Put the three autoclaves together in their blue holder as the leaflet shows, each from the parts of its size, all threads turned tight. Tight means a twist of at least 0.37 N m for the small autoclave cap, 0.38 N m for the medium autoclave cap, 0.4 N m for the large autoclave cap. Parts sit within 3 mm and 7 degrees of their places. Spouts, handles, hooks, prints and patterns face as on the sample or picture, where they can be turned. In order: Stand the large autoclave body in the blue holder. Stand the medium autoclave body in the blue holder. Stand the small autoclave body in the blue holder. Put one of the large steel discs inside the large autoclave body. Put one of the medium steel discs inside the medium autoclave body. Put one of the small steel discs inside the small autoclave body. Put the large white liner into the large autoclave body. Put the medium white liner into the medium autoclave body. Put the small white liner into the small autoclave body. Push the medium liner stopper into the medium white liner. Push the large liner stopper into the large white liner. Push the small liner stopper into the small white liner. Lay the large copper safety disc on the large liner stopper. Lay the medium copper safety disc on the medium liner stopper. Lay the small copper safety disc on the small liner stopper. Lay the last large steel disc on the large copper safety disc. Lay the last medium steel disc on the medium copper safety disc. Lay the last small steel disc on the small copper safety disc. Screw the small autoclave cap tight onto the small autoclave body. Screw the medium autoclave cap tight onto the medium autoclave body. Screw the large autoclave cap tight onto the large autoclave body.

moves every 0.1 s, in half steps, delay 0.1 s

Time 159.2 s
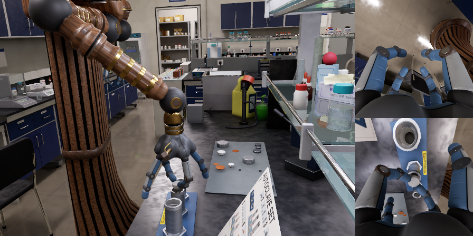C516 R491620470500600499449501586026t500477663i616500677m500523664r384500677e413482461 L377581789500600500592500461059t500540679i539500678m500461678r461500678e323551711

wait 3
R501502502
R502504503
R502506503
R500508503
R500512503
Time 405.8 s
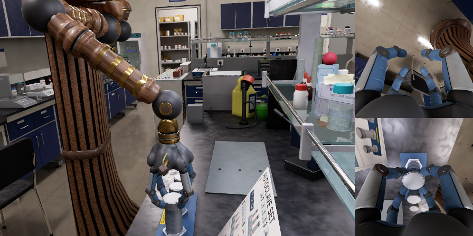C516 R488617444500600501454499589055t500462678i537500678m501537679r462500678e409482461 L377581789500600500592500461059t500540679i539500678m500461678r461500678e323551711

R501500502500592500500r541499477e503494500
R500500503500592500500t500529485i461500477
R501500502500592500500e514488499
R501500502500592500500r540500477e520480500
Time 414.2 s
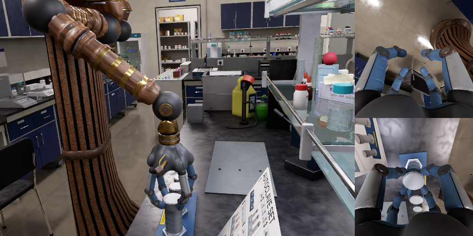C516 R488618444500600500462500593055t500462678i537499678m501537678r462501678e409482461 L377582789500600500592500461059t500540679i539500678m500461678r461500678e323552711

R501498502500592500500m499461477r542499476e500498500
R500498503500592500500
R501498502500592500500e507492500
R501498502500592500500
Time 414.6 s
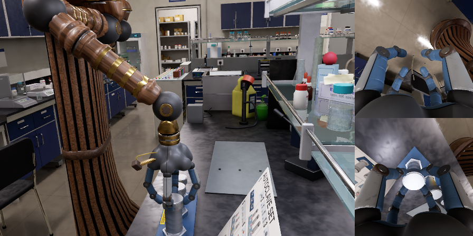C516 R488618444500600500532500595054t500463677i537500678m501537677r463501678e409481461 L377581789500600500592500461059t500540679i539500678m500461678r461500678e323551711

R500498503498592501500e520482500
R500498503500592500500e523478500
R501498502500592500500
R501498502500592500500e507496500
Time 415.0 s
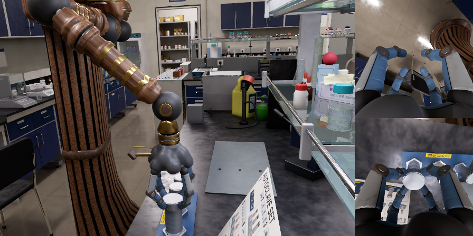C516 R488618444500600500586500551054t500463677i537500678m501537677r463501678e412478461 L378581789500600500592500461059t500540679i539500678m500461678r461500678e323552711

R501498502500592500500e510492500
R501498502500592500500
R501498502501592502500e510494500
R501498502500592500500
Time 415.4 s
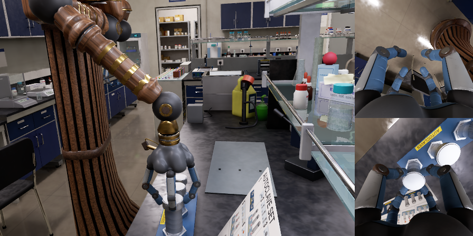C516 R488618444500600500598500482054t500463677i537500678m501537677r463501678e414476461 L377581789500600500592500461059t500540679i539500678m500461678r461500678e323551711

R501498502500590500500e508488501
R501498502500590500500
R501498502500592500500e516490501
R501498502500592500500
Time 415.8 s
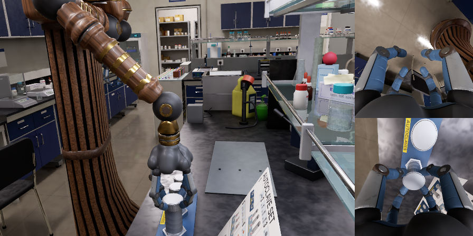C516 R488618444500600500563500422054t500463677i537499678m501537677r463501678e417474462 L377581789500600500592500461059t500540679i539500678m500461678r461500678e323552711

R501498502500592500500e514486502
R501498502500592500500
R501498502500592500500e514486502
R501500502500594500500
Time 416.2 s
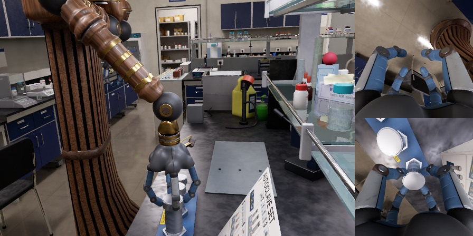C516 R488618444500600500497500400054t500463677i537499678m501537677r463501678e420471462 L377581789500600500592500461059t500540679i539500678m500461678r461500678e323551711

R501500502500594500500e521490502
R500502503500582500500
R501502502500564500500e500500500
R501502502500554500500
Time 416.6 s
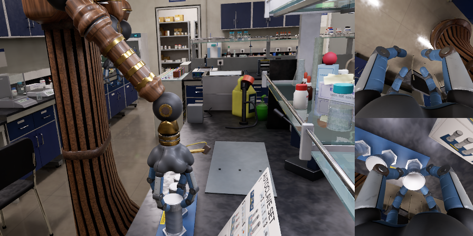C516 R488619444500600500439500421054t500463677i537500678m501537677r463501678e423469462 L378581789500600500592500461059t500540679i539500678m500461678r461500678e323551711

R500502503500552500500
R500502503500552500500
R501502502500552500500
R501502502500552500500e517492502
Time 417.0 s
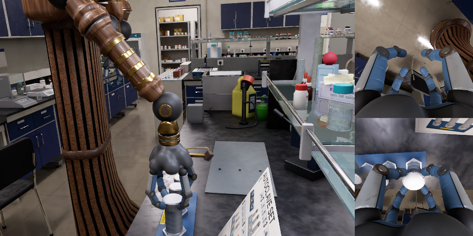C516 R488619444500600500413500451054t500463677i537499678m501537677r463501678e424468462 L377581789500600500592500461059t500540679i539500678m500461678r461500678e323551711

R501502502500552500500
R501502502498554501500
R500502500498554501500t500527486i460503477m497462478
R500502500500536500500
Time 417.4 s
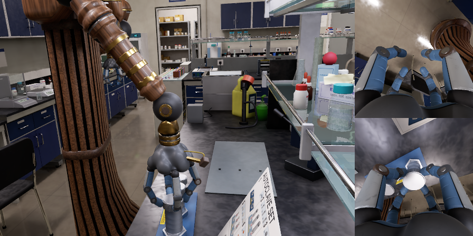C516 R488619445500600500401500489054t500463677i537498678m503537677r464502678e428466463 L377582789500600500592500461059t500540679i539500678m500461678r461500678e323552711

R500502500500516500500
Ri460504477m495461478r540496476
R501500502500500500500
hold
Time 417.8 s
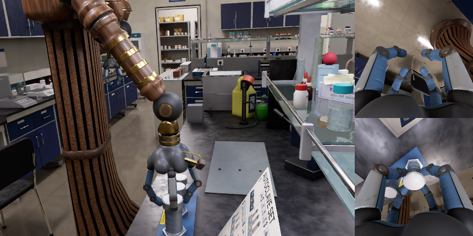C516 R488619445500600500400500495054t500463677i537499678m503537677r464502678e428466463 L377582789500600500592500461059t500540679i539500678m500461678r461500678e323552711

hold
hold
hold
R500498500500498500500t500523489i465503482m496466483r535496481
R500498500500496500500t500510496i484502494m498485494r516498494
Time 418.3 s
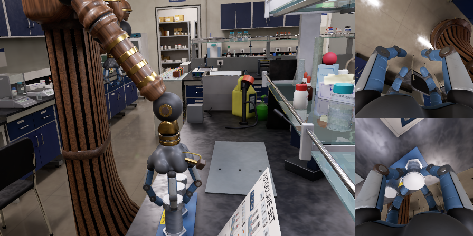C516 R488619445500600500400500493054t500463677i537499678m502537677r463501678e427466463 L377581789500600500592500461059t500540679i539500678m500461678r461500678e323552711

R500496500500496500500t500499500i500499500m501500500r500501500
R500496500500492500500i501499500m501501500r500501500
R501496502499482498500t500499500i502499500m501501500r500501500
R501496502499466498500t500499499m501501499r499501499
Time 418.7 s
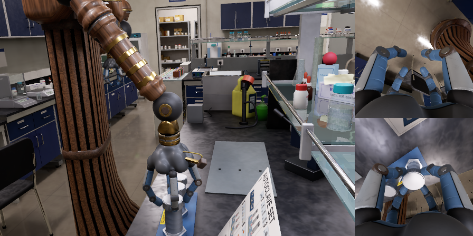C516 R488618444500600500401500485059t500461678i539499678m501540678r461501679e426466463 L378581789500600500592500461059t500540679i539500678m500461678r461500678e323552711

R500498503500440500500t500496499i504500499m501504499r496501499e489506498
R498498501498418501500t500494501i507500500m501506500r492500500
R501498502498408501500t500495501i507501500m499506501
R501498502500408500500t500496501i504501501r496499501e479520496
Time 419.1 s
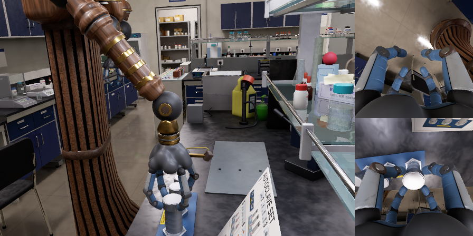C516 R488618444500600500425500434070t500455678i546499678m501545678r454501678e422469462 L378581789500600500592500461059t500540679i539500678m500461678r461500678e323552711

R500500503500408500500
R500500503500406500500e483514498
R500498503500408500500
R501498502500408500500e486514498
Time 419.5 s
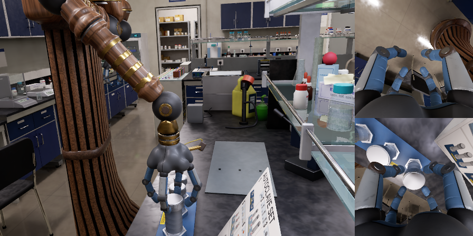C516 R488618444500600500487500401073t500453678i547500679m500547678r453501679e418472462 L377581789500600500592500461059t500540679i539500678m500461678r461500678e323552711

R500500503500408500500
R501498502500414500500e489512498
R501498502500446500500
hold
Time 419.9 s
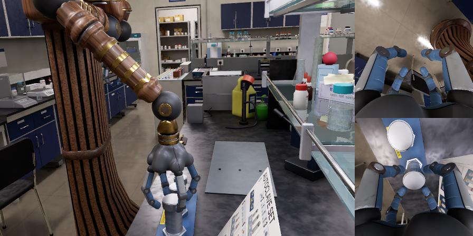C516 R488618444500600500545500411073t500453678i547500679m500547678r453501679e416474462 L377581789500600500592500461059t500540679i539500678m500461678r461500678e323551711

hold
hold
R501498502498502501500t500504500i495500500m500496500r505499500
R501498502498504501500
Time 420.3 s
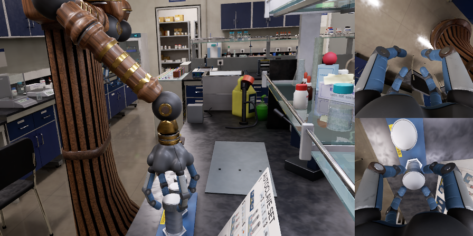C516 R488618444500600499545500411070t500455679i545500679m500545678r455500679e416474462 L377581789500600500592500461059t500540679i539500678m500461678r461500678e323552711

R500498503500506500500t500504500i495500500m500496500r505500500
R500500503500508500500t500504500i495500500m500496500r505500500
R501500502500520500500t500504500i495500500m500496500r505500500
R501498502500534500500t500504500i495500500m500496500r505500500
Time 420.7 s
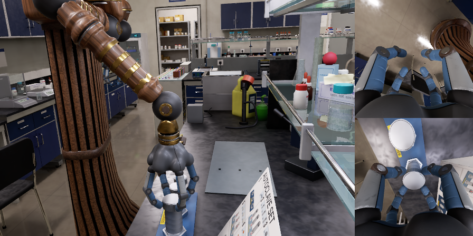C516 R488618444500600500537500407061t500460679i540500679m500541678r460500679e416474462 L377581789500600500592500461059t500540679i539500678m500461678r461500678e323552711

R501500502500544500500t500499501i500501500m500496501r501500500e506494501
R501502502500552500500t500499500i500501499m499496500
R501502502500556500500t500507498i489501496m499492497r510499496e513494500
R501502502500556500500t500519492i473500488m499477488r527499488
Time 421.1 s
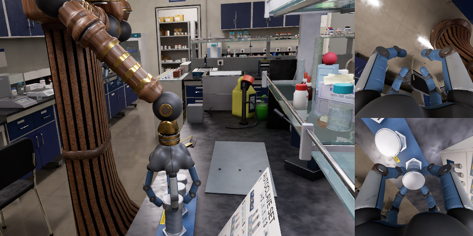C516 R488619444500600500494500400057t500461679i538498678m503537678r462503679e418473462 L377581789500600500592500461059t500540679i539500678m500461678r461500678e323552711

R500500503500554500500t500528486i461502479m498464479r540498478
R501500502500552500500t500530484i458505476m494461477r541495476
R503500500500542500500t500529485i457507476m491462478r539492477e513496500
R501498502500492500500i457509476m488462478r538489477
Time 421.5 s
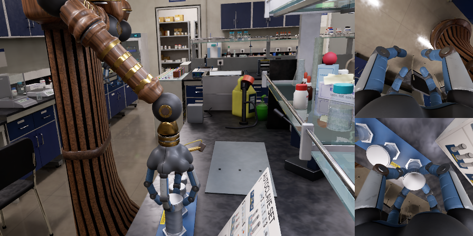C516 R487619445500600500465500406054t500462678i538494678m508536677r465507678e419472462 L377582789500600500592500461059t500540679i539500678m500461678r461500678e323552711

Ri458511476r538488477
hold
hold
hold
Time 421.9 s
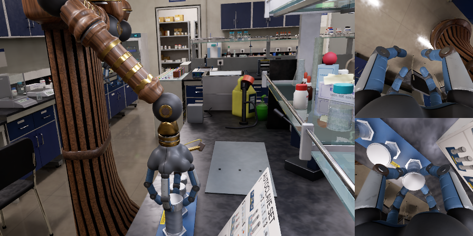C516 R488619444500600500476500403054t500462678i537498678m503536678r463503678e419472462 L377581789500600500592500461059t500540679i539500678m500461678r461500678e323552711

R500502503500514500500
R500504503500526500500
R500504503500528500500i459508476m492462478r541490476
R500504503500528500500
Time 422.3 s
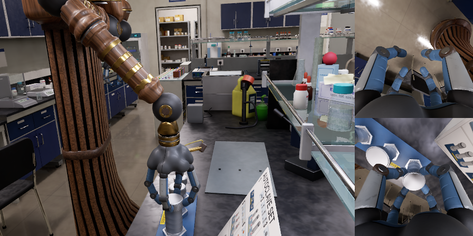C516 R487619445500600500463500407054t500462678i537495678m506536677r464506678e419472462 L377582789500600500592500461059t500540679i539500678m500461678r461500678e323552711

R500504503500524500500i459512476m488462478r540487477
R501504502500522500500i458513476m486462478r540486477
Ri458514475r540485476
hold
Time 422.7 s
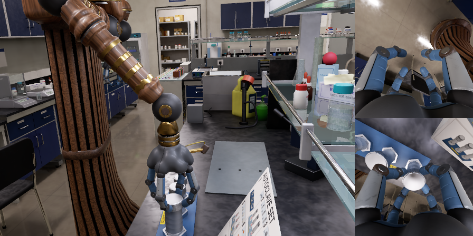C516 R487619445500600500456500410054t500462678i537495678m506536677r464506678e419472462 L377582789500600500592500461059t500540679i539500678m500461678r461500678e323552711

Ri458515475m485462477r540484475
hold
Rt501528485i459516475m485462477r540483475
hold
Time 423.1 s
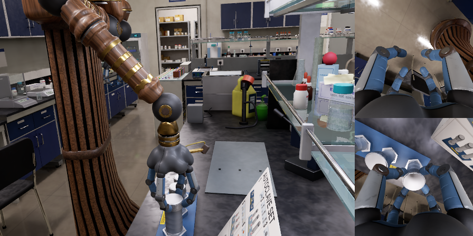C516 R488619444500600500455500410054t500462678i537497678m505536677r464505678e419472462 L377582789500600500592500461059t500540679i539500678m500461678r461500678e323552711

Rt501528485i459516475m485462477r541482475
hold
R501498502500500500500
Rt501528485i459516475m486462478r541483475
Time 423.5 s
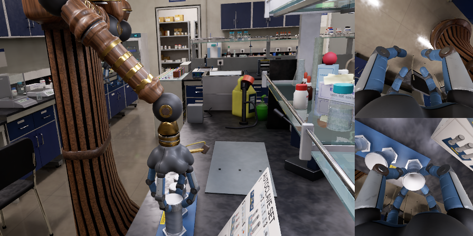C516 R488619444500600500458500409054t500462678i536499678m502536678r463502678e419472462 L377581789500600500592500461059t500540679i539500678m500461678r461500678e323552711

hold
hold
R498502504t501524488i465512480m491466481r537486479
R497502502500506500500t500510496i484504494m496485494r517496494
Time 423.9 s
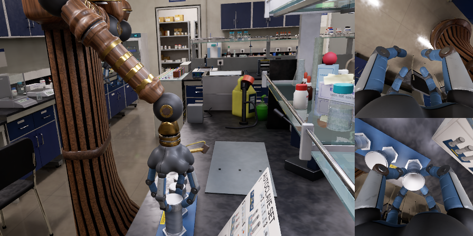C516 R488619444500600500458500409054t500462678i535501677m498536678r461500678e419472462 L378581789500600500592500461059t500540679i539500678m500461678r461500678e323552711

R495502504500502500500t500499500i501498500m503500500r501502500
R495502504500498500500t500499500i502498500m503501500r500502500
Rt500499500i502499500m502501500r500501500
R500500503499498498500t500498500i501499500m501501500r498501500
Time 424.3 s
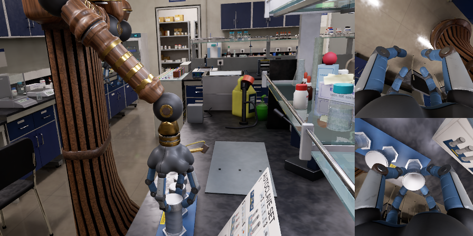C516 R487619444500600500459500409059t500460678i539500678m501539678r461501679e419473462 L378581789500600500592500461059t500540679i539500678m500461678r461500678e323552711

R500490503t500496500i504500500m500505500r495501500
R500478503500500500500t500493500i507500500m500508500r493500500
R500460503t500495500i507500500r494499500
R500448503i504500501m499504501r497498500e492462509
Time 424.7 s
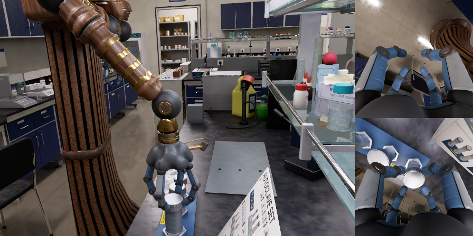C516 R487615444500600500460500408072t500453678i545500678m501545678r454502679e417469462 L378581789500600500592500461059t500540679i539500678m500461678r461500678e323552711

R501448502e494462509
R502456503
R501470502t500500501
R501482502
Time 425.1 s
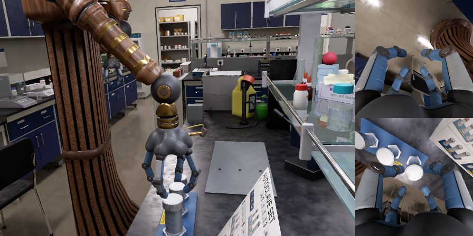C516 R487605445500600500460500408074t500453679i547500679m500547679r453500679e416462464 L377581789500600500592500461059t500540679i539500678m500461678r461500678e323552711

R501492502
hold
hold
hold
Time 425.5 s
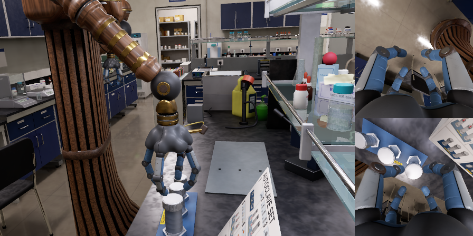C516 R487604444500600500460500408074t500453679i547500679m500547679r453500679e415462464 L377581789500600500592500461059t500540679i539500678m500461678r461500678e323552711

hold
hold
hold
hold
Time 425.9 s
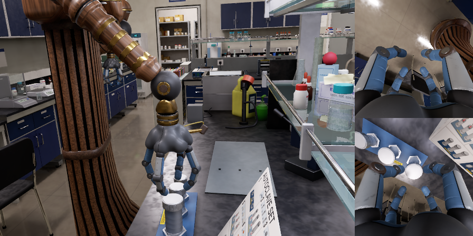C516 R487604445500600500460500408074t500453679i547500679m500547679r453500679e415462464 L377581789500600500592500461059t500540679i539500678m500461678r461500678e323552711

hold
hold
hold
hold
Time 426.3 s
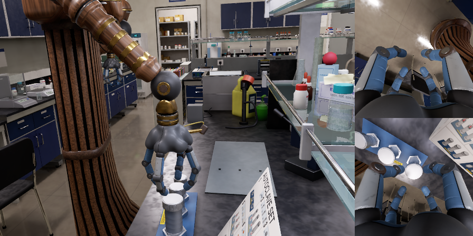C516 R487604445500600500460500408074t500453679i547500679m500547679r453500679e415462464 L377581789500600500592500461059t500540679i539500678m500461678r461500678e323552711

done
